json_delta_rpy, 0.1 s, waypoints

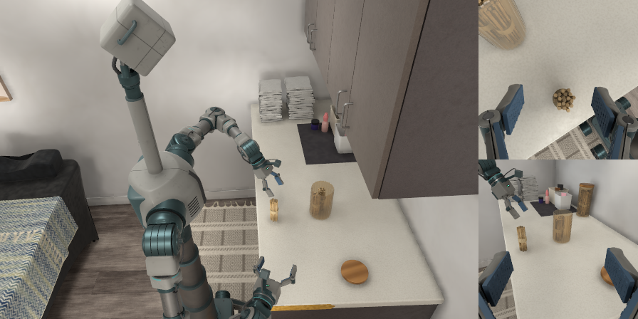R 380 -248 312, 40 91 -7, 91 -40 8, 96. L 410 208 193, 47 -31 -83, -56 -83 -1, 74. Base. Camera 316 -912 1299, -4 77 -64, 100 -1 -7

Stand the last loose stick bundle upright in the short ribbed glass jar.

{"right": {"position": {"x": 0.7, "y": -0.6, "z": -0.3}}, "left": {"position": {"x": -19.5, "y": -2.7, "z": -4.4}, "rotation": {"roll": -0.3, "pitch": 0.4, "yaw": 4.2}, "grip": 0.78}, "base": {"forward": 0.2, "left": 0.0, "turn_left": 0.0}}
